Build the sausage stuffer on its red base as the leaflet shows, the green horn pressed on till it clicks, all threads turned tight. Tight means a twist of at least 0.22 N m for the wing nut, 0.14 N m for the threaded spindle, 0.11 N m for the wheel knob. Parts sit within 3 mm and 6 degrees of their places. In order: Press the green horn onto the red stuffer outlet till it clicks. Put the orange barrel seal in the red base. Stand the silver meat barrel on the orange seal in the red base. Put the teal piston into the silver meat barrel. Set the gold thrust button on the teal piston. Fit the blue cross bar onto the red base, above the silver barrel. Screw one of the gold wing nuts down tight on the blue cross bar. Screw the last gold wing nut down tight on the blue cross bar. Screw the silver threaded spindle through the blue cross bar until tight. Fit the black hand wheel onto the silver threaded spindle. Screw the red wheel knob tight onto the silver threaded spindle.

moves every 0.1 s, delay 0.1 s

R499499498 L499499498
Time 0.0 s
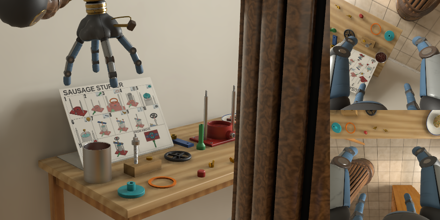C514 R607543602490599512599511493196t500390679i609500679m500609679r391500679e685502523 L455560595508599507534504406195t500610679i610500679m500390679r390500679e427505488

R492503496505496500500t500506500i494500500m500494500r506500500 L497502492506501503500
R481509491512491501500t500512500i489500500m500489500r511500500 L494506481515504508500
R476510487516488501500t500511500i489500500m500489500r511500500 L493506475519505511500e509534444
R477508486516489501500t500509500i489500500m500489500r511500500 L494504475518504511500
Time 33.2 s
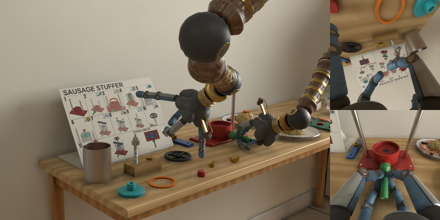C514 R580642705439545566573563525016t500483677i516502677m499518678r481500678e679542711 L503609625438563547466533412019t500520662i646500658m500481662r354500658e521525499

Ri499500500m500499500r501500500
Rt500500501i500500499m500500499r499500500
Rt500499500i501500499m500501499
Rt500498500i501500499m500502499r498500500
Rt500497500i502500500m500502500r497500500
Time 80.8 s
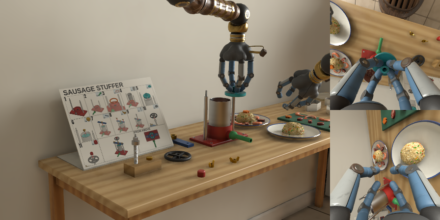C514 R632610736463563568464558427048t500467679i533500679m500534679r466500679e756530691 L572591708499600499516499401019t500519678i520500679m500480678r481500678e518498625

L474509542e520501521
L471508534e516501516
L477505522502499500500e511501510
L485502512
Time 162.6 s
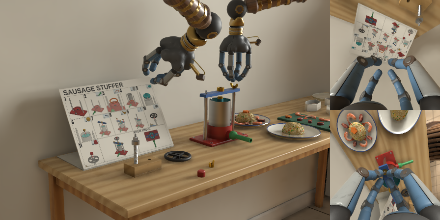C514 R576587742501600500475500403020t500480679i519500678m500520679r480500679e674483747 L492568647441561553506568427031t500526679i526500679m500474679r474500679e491473530

R501514500500484500500
R501517498500511500500
R501510499500536501500
R501504499501549501500e506525485
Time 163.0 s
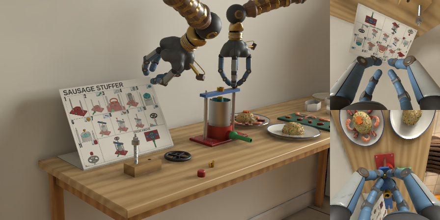C514 R576593742500600499464499407020t500480679i520499678m500520679r480501679e675488745 L491568647441561553506568427031t500526679i526500679m500474679r474500679e491473530

R501501499501553500500r500499500e504525485
R501500499500553499500i500501501
R501500499500553500500
R501500499501553500500r500498500
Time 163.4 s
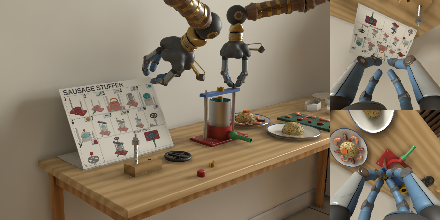C514 R576593742500600499408500461020t500480679i520499679m500520679r480501679e678500737 L492568647441561553506568427031t500526679i526500679m500474679r474500679e491473530

R501500499501553499500i500502500e500526478
R501500499500553499500
R501500499501553500500r501497499
R501500499501553500500e496525474
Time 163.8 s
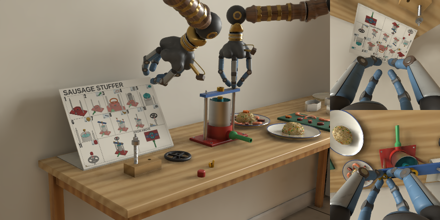C514 R576593742500600499408501540020t500480679i520500679m500520679r480501679e679512726 L492568647441561553506568427031t500526679i526500679m500474679r474500679e491473530

R501499499501553500500
R501499499501552500500i499501499
R501500499501552500500r501497500e490522473
R501500499500553499500i499500499
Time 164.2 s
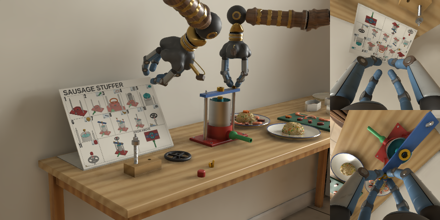C514 R576593742500600499465501594020t500480678i520501679m500520679r480501679e676523713 L492568647441561553506568427031t500526679i526500679m500474679r474500679e491473530

R501499499500553499500e487519473
R501500499501553500500
R500500499502553500500e486515474
R500499498501552499500
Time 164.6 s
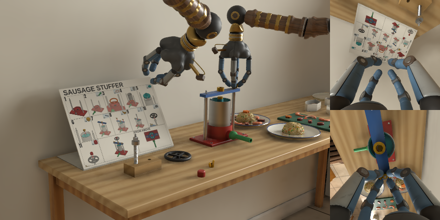C514 R576593742500600499544501590020t500480678i520500679m500520679r480500679e671531700 L492568647441561553506568427031t500526679i526500679m500474679r474500679e491473530

R500499499501552500500e485510479
R500500499501553500500i498501499
R501499499501553500500e487507483
R501500499501552499500
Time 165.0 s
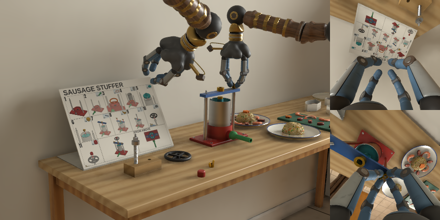C514 R576593742500600499595500530020t500480678i520499679m500520679r480499679e666535690 L491568646441561553506568427031t500526679i526500679m500474679r474500679e491473530

R500500500501550499500
R501499500501538500500
R501499499501518500500e498500499
Rr501500500
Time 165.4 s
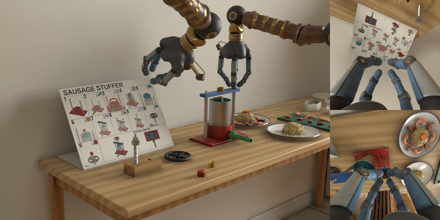C514 R576593742500600499597499476020t500480678i520499679m500520679r480499679e663537686 L491568646441561553506569427031t500526679i526500679m500474679r474500679e491473530

R501499500500500500500i498502499
Rr500500499
Rr500500499
Ri497502499r500500499
R502499500
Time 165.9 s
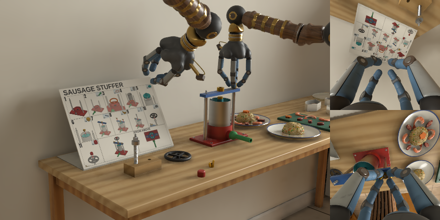C514 R576593742501600499597499476020t500480678i520500679m500520679r480499678e663537686 L491568646441561553506569427031t500526679i526500679m500474679r474500679e491473530

Rr501500500
R502499500
Rr501501500
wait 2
R502488500
R502478500500497500500
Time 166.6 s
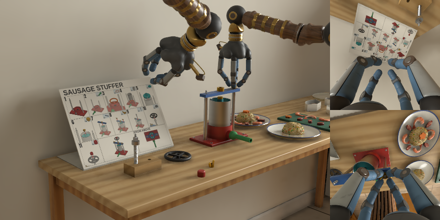C514 R576591742501600499597499476020t500480678i520500679m500520679r480500679e663537686 L491568646441561553506569427031t500526679i526500679m500474679r474500679e491473530

R501482500500478500500
R501493499500458500500i501499500e507494518
R501499499500449500500i502499501e510492521
R502500501499447500500i502499501
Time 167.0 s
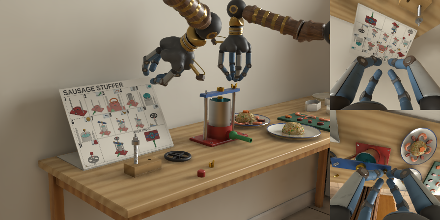C514 R576587742501600500596499528020t500480678i519501678m500520679r481500679e666535692 L491568646441561553506569427031t500526679i526500679m500474679r474500679e491473530

R501500500499447501500e510489524
R501499500499448501500
R502499500499448500500e511486528
R502499500499447500500
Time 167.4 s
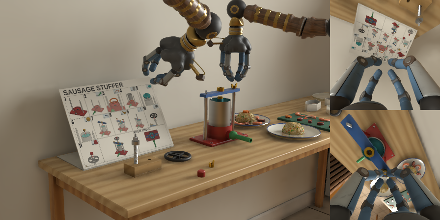C514 R576587742501600500546500589020t500480678i519500679m500520679r481500679e671530702 L492568646441561553506569427031t500526679i526500679m500474679r474500679e491473530

R501499500499447501500e511481531
R501499500499448501500
R501499500499448500500e508477532
R501499500499447500500
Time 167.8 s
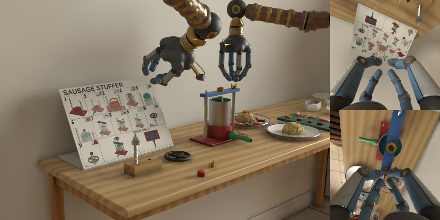C514 R576587742501600500468500595020t500480678i519500679m500520679r481500679e676522715 L492568647441561553506569427031t500526679i526500679m500474679r474500679e491473530

R501499500499447501500e505474532
R501499500499448501500
R502499500499448500500
R501499499499448500500e499471528
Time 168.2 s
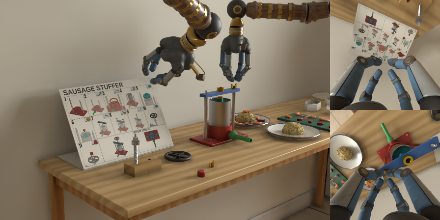C514 R576587742501600500409501542020t500480678i519500679m500520679r481500679e679511727 L492568647441561553506569427031t500526679i526500679m500474679r474500679e491473530

R501499499499448501500
R501498500499447501500
R501499499500447500500
R501499499500448500500e491471522
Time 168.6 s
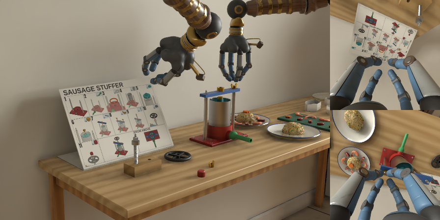C514 R576587742501600500407501464020t500480678i519500679m500520679r481500679e679498738 L492568647441561553506568427031t500526679i526500679m500474679r474500679e491473530

R500499499499448500500
R500498500499447500500
R501499500499448500500
R501500499499452501500e490476513
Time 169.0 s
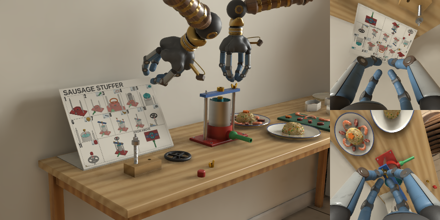C514 R576587742501600500461500408020t500480678i519500679m500520679r481500679e675486746 L492568647441561553506568427031t500526679i526500679m500474679r474500679e491473530

R502508499500470501500
R502516499500491500500
R501515498500518500500
R500508500500541500500
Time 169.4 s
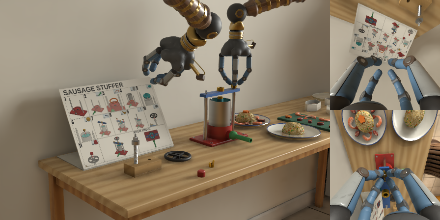C514 R576592742501600499476500403020t500480679i519500679m500520679r481500679e674486746 L492568647441561553506568427031t500526679i526500679m500474679r474500679e491473530

R501503499500552500500
R501501499501554500500e505527483
R501500499501553500500
R501500499501553500500
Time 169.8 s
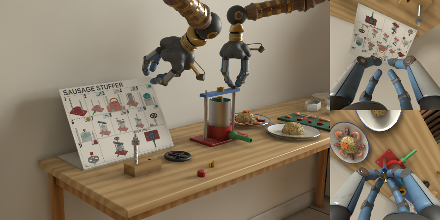C514 R576593742500600499414500450021t500480679i519500679m500520679r481500679e678498738 L492568647441561553506568427031t500526679i526500679m500474679r474500679e491473530

R501500499500553500500m499499499
R501500499500552499500t500500501m499499499e499525478
R501500499501553499500
R501499499501553500500
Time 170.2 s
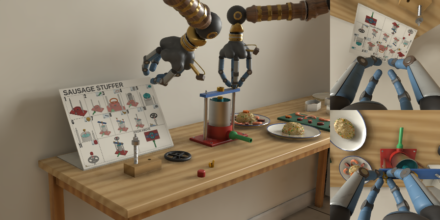C514 R576593742500600499404501528021t500480679i519500679m501520679r481500679e679510727 L492568647441561553506568427031t500526679i526500679m500474679r474500679e491473530

R501499499501553500500t500501500e495525474
R501500499501553499500
R501500500501552499500m498498499
R501500499501552500500t500501499e490521472
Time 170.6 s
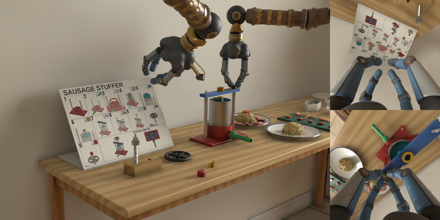C514 R576593742501600499453501588021t500480680i519500679m501520679r481500679e676522714 L492568647441561553506568427031t500526679i526500679m500474679r474500679e491473530

R501500499501553500500
R501499500501553500500e487518472
R501499499501553500500
R501499499501552499500m497498500e486513476
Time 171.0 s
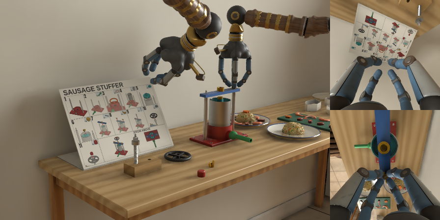C514 R576593742500600499532501595020t500480679i519500679m501520679r481500679e672530701 L491568646441561553506568427031t500526679i526500679m500474679r474500679e491473530

R501500499501552499500t500501499
R501500500501553500500e487509480
R501500499501553500500
R501499499501552500500e488506485
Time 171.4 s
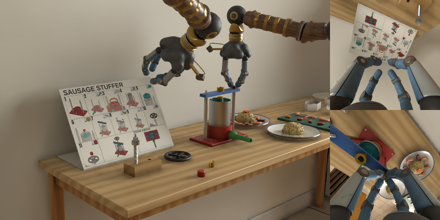C514 R576593742500600499591500542019t500480679i519500679m500519679r481500679e666535691 L491568646441561553506568427031t500526679i526500679m500474679r474500679e491473530

R500500499501551500500
R500500499501549500500m498500499
R501499499501533500500m499500499
R501499500500513500500
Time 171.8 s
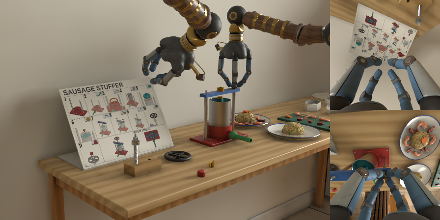C514 R576593742500600500597500477019t500480678i519500679m499519679r481500679e662537685 L492568646441561553506569427031t500526679i526500679m500474679r474500679e491473530

Re500498507
hold
hold
R501488499m499500500
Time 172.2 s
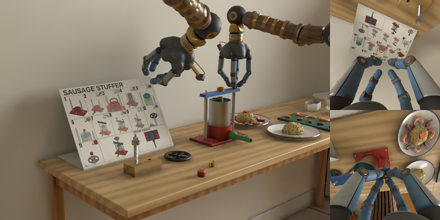C514 R576594742500600499597500475020t500481678i519500679m500520678r481500679e663537685 L492568646441561553506569427031t500526679i526500679m500474679r474500679e491473530

R501478500501496500500t500500501
R501482500500478500500e502495515
R501493500500459500500m501500500e506493519
R501499500500450500500e508492520
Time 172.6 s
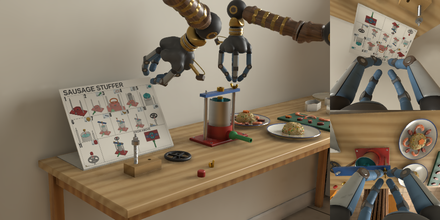C514 R576587742500600500600500507020t500480679i519500679m499520678r481500679e664536689 L491568646441561553506569427031t500526679i526500679m500474679r474500679e491473530

R502500500499448500500
R502500500499447500500e510490523
R502499500499447501500
R502499500499447501500e512486528
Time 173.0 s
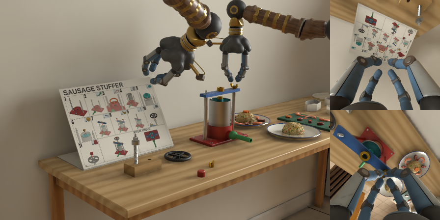C514 R576587742501600500564500577020t500481679i519500679m500520678r481500679e669532698 L491568647441561553506569427031t500526679i526500679m500474679r474500679e491473530

R501499500499447500500
R501499500500447500500e510481532
R501499500499447501500
R501499500499446501500e509477532
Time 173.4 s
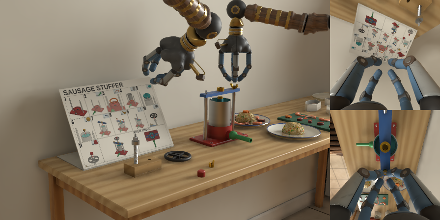C514 R576587742501600500488500599020t500481679i519500679m500520678r481500679e675525710 L491568647441561553506569427031t500526679i526500679m500474679r474500679e491473530

R501499500499447500500
R502499500499447500500
R501499499499447500500e503473531
R500498500499447501500
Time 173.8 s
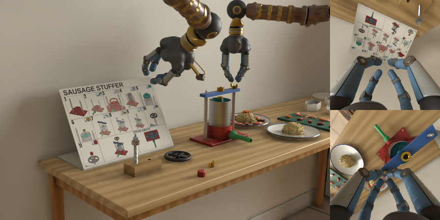C514 R576587742501600500419501559020t500481679i519500679m500520678r481500679e679514723 L492568647441561553506569427031t500526679i526500679m500474679r474500679e491473530

R501499500499449501500
R501508499499467500500
R501517499500490500500e495498503
R500515499500517500500e496511490
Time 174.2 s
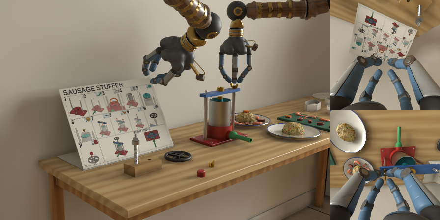C514 R576591742501600500401501514020t500481679i519500679m500520678r481500679e679508730 L492568647441561553506568427031t500526679i526500679m500474679r474500679e491473530

R501508499500537500500e496521480
R501502499500546500500e496524475
R501500499501548500500t500500499
R501500499501548500500
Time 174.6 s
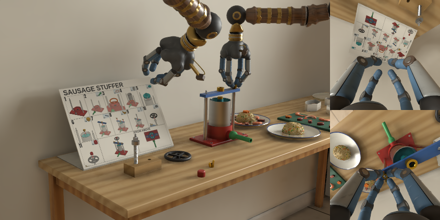C514 R576593742500600499429501570020t500480679i519500679m501520679r481500679e678518720 L492568647441561553506568427031t500526679i526500679m500474679r474500679e491473530

R501500499501547500500t500500499e492520475
R501500499501547500500m499499500
R501500499501547500500e489517475
R501500499500547500500m497499501
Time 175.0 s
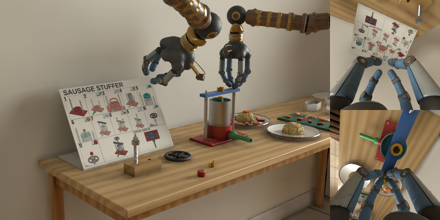C514 R576593742500600499493501600021t500480679i519500679m502520679r481500679e675526708 L492568647441561553506568427031t500526679i526500679m500474679r474500679e491473530

R501500499500547500500e487514477
R501500499501548499500t500501500m496499500
R501499500501548499500
R501500500501547500500e488509482
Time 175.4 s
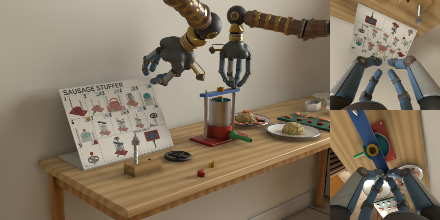C514 R576593742501600499561501579022t500479679i519500679m504520680r481500679e669533696 L492568646441561553506569427031t500526679i526500679m500474679r474500679e491473530

R500500500501545500500t500502499m493498499
R500500501501530500500
Rt500503499
Rm486497498
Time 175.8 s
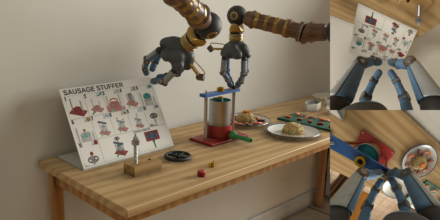C514 R576593741500600499588500547023t500479679i520500679m508521680r481500679e666535691 L492568646441561553506569427031t500526679i526500679m500474679r474500679e491473530

Rt500503499m485497498
R501499503t500501499i502500500m484499498r497500500
R501490502t500498499i504500500m483501498r496500500
R501479502t500498499m485501498
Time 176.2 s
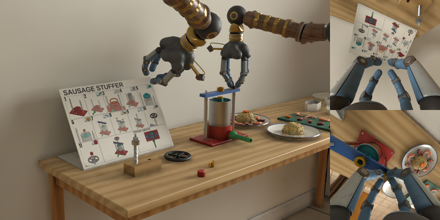C514 R576593741500600499588500547027t500477680i521500679m506523679r479500678e666535691 L491568646441561553506569427031t500526679i526500679m500474679r474500679e491473530

R500475502t500499498m485500497e499494512
R501482500m499500499e499495512
R502489499t500499500m506501501
R501494499t500500501m507501502
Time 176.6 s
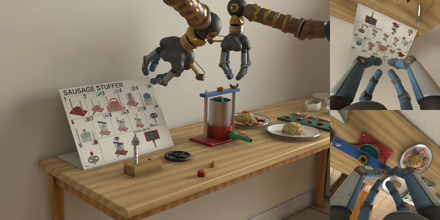C514 R576584742500600500589500546027t500476678i523500679m495523677r477500679e667534694 L492568647441561553506569427031t500526679i526500679m500474679r474500679e491473530

Rt500500501
R501498500m502500501
Rm501500500
hold
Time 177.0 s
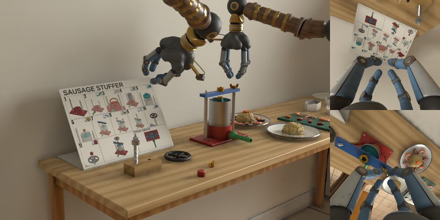C514 R576584742500600500589500546028t500476679i523500679m500524679r477500679e666534694 L491568646441561553506569427031t500526679i526500679m500474679r474500679e491473530

hold
R513501510505500502500 L506505499498500498500
R525503520509500504500 L511513499496500496500
R529504523511500505500e511515460 L516518500495501495500
R529504522513500505500e503516450 L518520500494501494500
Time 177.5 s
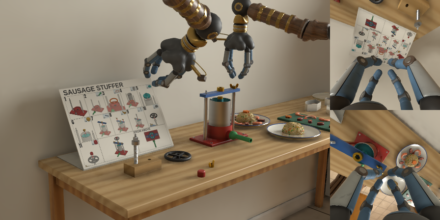C514 R582584748496600508589500546028t500476679i523500679m500524679r477500679e671538683 L494572646444566551509565425031t500525679i526500679m500474679r474500679e491474532

R528504522514501505500 L518522499493501494500
R525504520514500505500 L517521499493501494500
R521502517513500505500 L515519499494500494500e498503516
R518501515513500504500 L515518499495500494500e498502516
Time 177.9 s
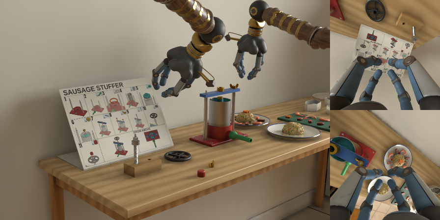C514 R593586758488596527589499546028t500476679i523500679m500524679r477500679e664543657 L502582646451575544513557419031t500525679i526500679m500474679r474500679e491477539

R518502514513500504500e474499452 L515518499495501495500
R518503513513501504500 L515518499494501495500
R521504515514501505500 L517521499493501494500
R527505521519500507500 L523528500492501491500
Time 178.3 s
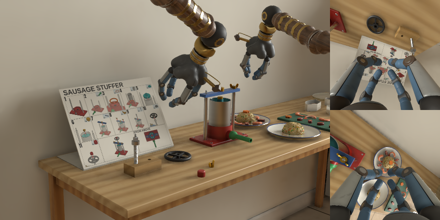C514 R600587765482588543589496545028t500476679i523500679m500524679r477500679e654542638 L508591645457582538516549414031t500525679i526500679m500474679r474500679e491479545

R531506524523500509500 L529535500490501489500
R531506523524500509500 L533541500488502488500e504512535
R529506521522501508500 L534545499487502487500e505512539
R520504513514501505500 L536547500487502486500e509515540
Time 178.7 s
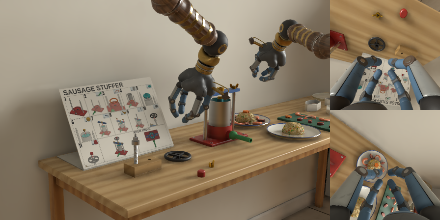C514 R612588775471567568590493544028t500476679i524500679m500524679r477500679e650540624 L521608644472593525521531407031t500525679i526500679m500474679r474500679e493485558

R509502505 L536546500487502486500e512516539
L534543500488502486500e516521530
L529538499489502488500e520528517
L521527499492501491500e516522511
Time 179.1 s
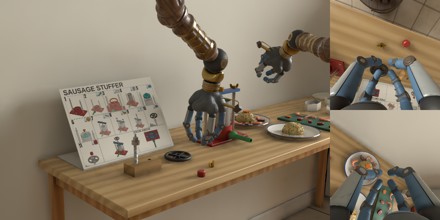C514 R615589778470561574590492543028t500476679i524500679m500524679r477500679e651539623 L537629644492599507522509403031t500525679i526500679m500474679r474500679e501495570

L513516498496501494500
L507508499498501497500
L505504499
L502501500
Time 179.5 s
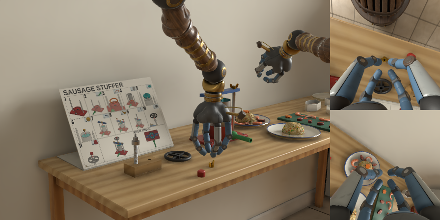C514 R615589778470561574590492543028t500476679i524500679m500524679r477500679e651540623 L542636643500600501521501402031t500525679i526500679m500474679r474500679e504499573

R502499500 L501500500
hold
hold
hold
